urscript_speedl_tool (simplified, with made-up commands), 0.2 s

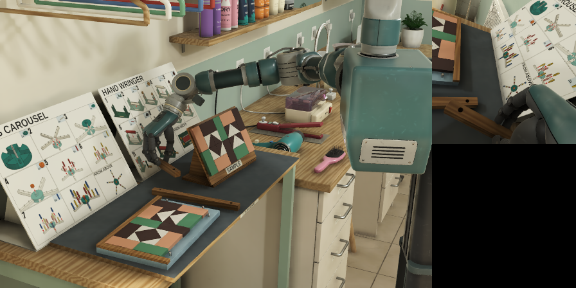R -150 645 1640, 6 99 -13, -83 -2 -55, 13, tips 15 32 124, 24 60 126, 7 60 125, -10 43 56, -22 42 51. Base. Camera 1609, 0 34 94, 100 -1 0

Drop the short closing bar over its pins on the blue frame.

speedl(in_tool([0.170, 0.076, 0.026, 0.11, 0.01, -0.71]), a=5)
rq_move(253)
set_thumb([0.000, 0.000, 0.000])
set_index([0.000, 0.000, 0.000])
set_middle([0.000, 0.000, 0.000])
set_ring([0.000, 0.000, 0.000])
set_little([0.000, 0.000, 0.000])
set_base([0.000, 0.000, 0.00])
